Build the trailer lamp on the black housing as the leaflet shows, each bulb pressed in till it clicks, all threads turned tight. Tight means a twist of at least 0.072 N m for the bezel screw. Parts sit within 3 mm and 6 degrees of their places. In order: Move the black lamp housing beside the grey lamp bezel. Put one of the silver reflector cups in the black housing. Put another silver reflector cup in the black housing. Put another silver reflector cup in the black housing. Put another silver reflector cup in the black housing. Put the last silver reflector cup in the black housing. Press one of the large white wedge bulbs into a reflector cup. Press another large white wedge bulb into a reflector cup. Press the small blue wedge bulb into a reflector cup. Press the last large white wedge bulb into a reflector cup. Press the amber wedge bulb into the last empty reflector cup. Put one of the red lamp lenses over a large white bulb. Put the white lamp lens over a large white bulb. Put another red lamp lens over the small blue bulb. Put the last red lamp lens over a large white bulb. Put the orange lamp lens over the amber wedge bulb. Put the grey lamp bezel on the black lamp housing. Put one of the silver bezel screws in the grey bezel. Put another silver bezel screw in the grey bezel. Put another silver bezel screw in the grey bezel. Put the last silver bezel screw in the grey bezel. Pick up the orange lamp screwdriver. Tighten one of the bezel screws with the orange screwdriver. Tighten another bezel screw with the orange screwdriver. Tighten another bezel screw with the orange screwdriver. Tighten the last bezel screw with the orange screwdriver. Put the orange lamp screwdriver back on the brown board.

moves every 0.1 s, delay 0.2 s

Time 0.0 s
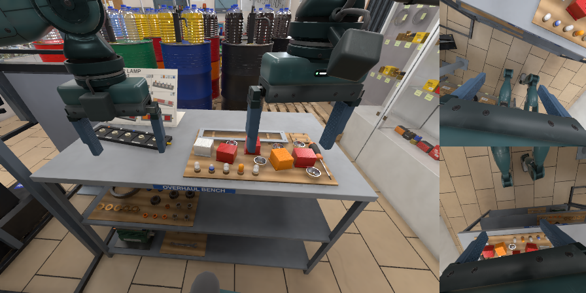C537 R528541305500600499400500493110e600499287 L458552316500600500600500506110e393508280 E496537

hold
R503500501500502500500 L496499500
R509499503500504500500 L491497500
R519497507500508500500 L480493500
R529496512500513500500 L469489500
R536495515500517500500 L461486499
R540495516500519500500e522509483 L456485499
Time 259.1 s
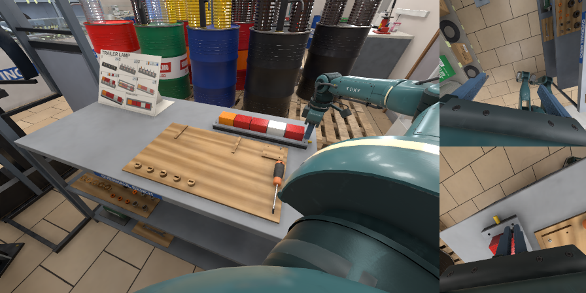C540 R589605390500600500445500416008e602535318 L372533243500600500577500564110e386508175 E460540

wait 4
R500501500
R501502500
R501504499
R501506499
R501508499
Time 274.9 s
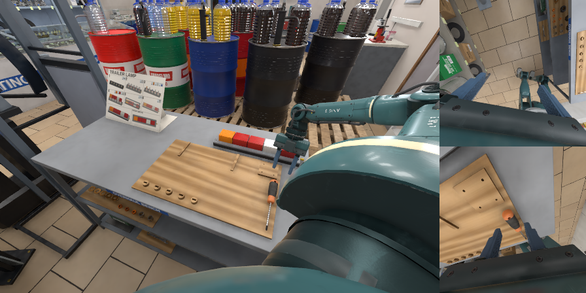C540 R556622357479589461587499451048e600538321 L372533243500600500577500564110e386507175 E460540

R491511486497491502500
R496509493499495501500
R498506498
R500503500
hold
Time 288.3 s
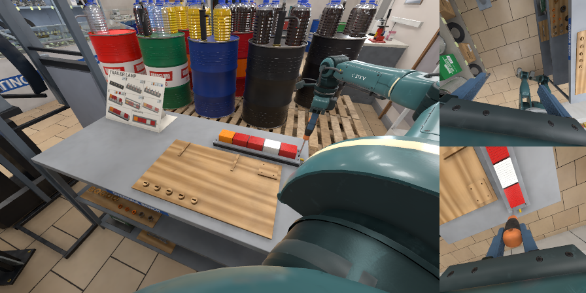C540 R589593392500600500532500595031e602534318 L372533243500600500577500564110e386508175 E460540

R500500500500448500500
R500500499499448500500e501503499
R500499500499448500500
R500499500499448500500
R500500500500448500500
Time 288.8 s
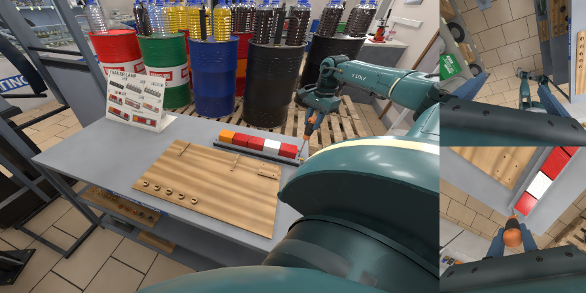C540 R589593392500600500433500574031e602534318 L372533243500600500577500564110e386508175 E460540

R500500500500451500500
R500500500500469500500
hold
hold
R500499500500500500500
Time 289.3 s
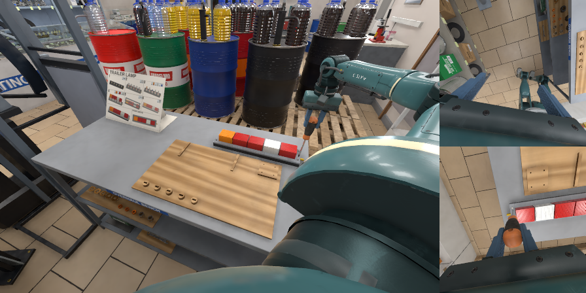C540 R589593392500600501404500527031e603534318 L372533243500600500577500564110e386507175 E460540

hold
hold
R500500500
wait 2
R500500499
R500501498
R500503498
R500503497
R499503497
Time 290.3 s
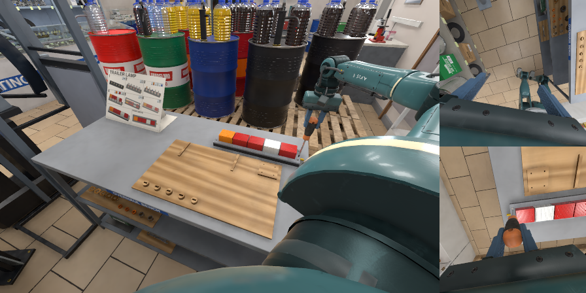C540 R589594391500600501404500527031e603534317 L372533243500600500577500564110e386508175 E460540

R499502498500503500500
R499501499500519500500
R500500500500538500500
R500499500500547500500
R499500500500545500500
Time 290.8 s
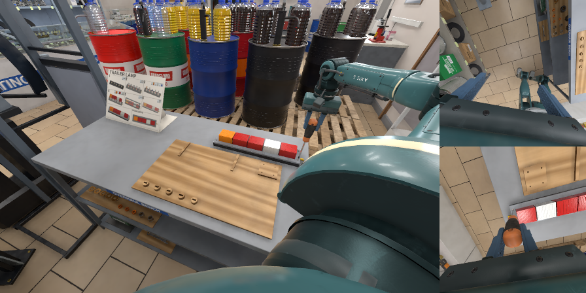C540 R589595390500600500415500553031e603533317 L372533243500600500577500564110e386508175 E460540

R499501500500528500500
R500502500500510500500
R500504500
R500506500
R500505500500500500500
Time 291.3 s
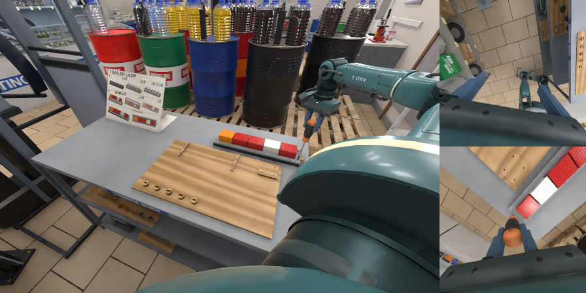C540 R588596390501600500445500584031e603533317 L372533243500600500577500564110e386508175 E460540

R500503500499504500500
R500504500499522500500
R500504500500541500500
R500504500500550500500
R500504500500552500500e500504501
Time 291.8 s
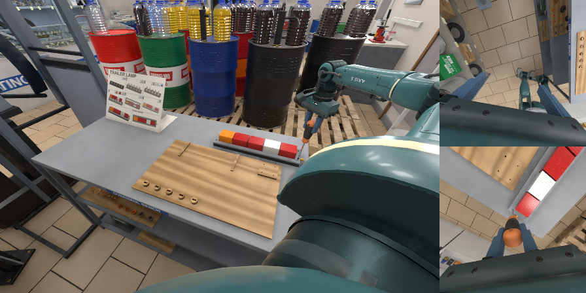C540 R589597391501600500474500596031e603533318 L372533244500600500577500564110e386508175 E460540

R500504500500553500500
R500504500500553501500
R500504500500553501500
R500504500500553500500
R499504500500553500500
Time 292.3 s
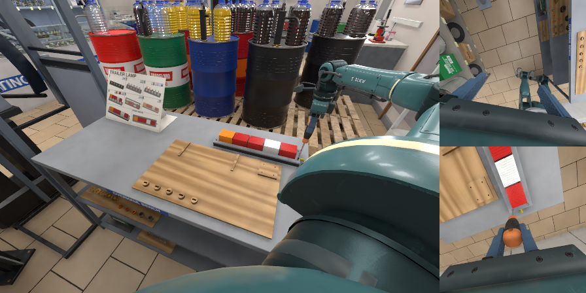C540 R589596391500600500572500570031e603533318 L372533243500600500577500564110e386507176 E460540

R500504500500553501500
R500504500500553501500
R499504500500553500500
R499504500500553500500
R500504500500553501500
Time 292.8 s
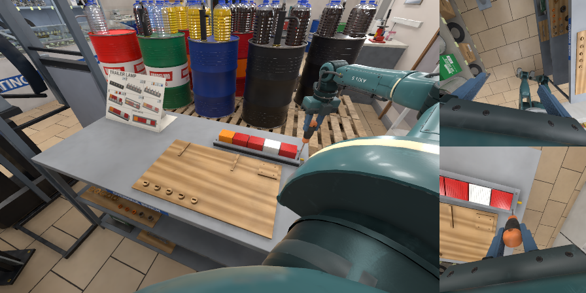C540 R589596391500600500599500489031e603533318 L372533244500600500577500564110e386507175 E460540

R500504500500553501500e501503499
R499504500500553500500
R499504500500553500500
R499504500500553500500
R500504500501553500500
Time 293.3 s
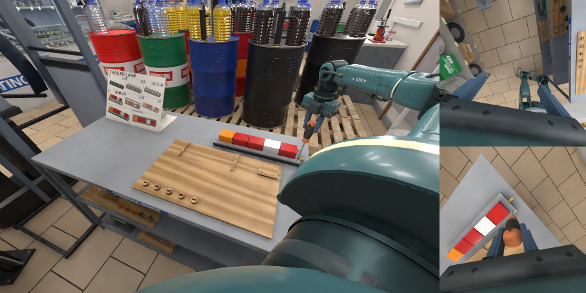C540 R589596390500600500546500411031e603533317 L372533244500600500577500564110e386507176 E460540

R500504501500553500500
R500504501500553501500
R500504501500553500500
R500504500501553500500
R500504500501549500500
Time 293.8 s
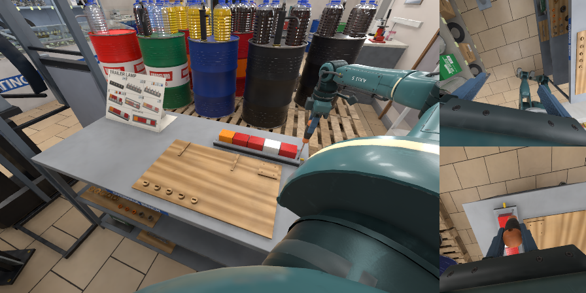C540 R589596391500600500444500417031e603532317 L372533244500600500577500564110e386507176 E460540

R500504500500531500500
R500504501500512500500
hold
hold
R500500500
